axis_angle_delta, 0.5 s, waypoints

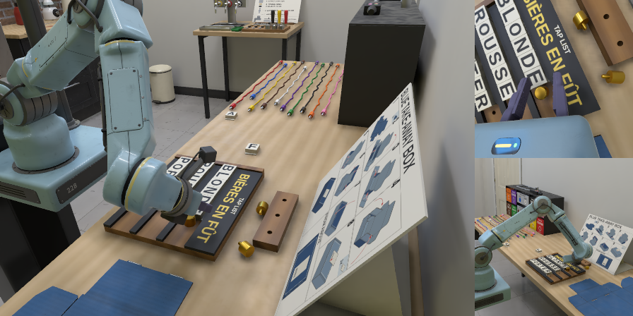R 593 -86 62, 17 69 -70, 97 -24 0, 38. Base. Camera 869 -551 473, -35 80 -49, 93 38 -4

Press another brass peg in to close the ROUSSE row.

position: 3.8 3.0 0.1; rotation: -0.50 0.24 -0.83 32.9
base: 0.0 0.0 0.0
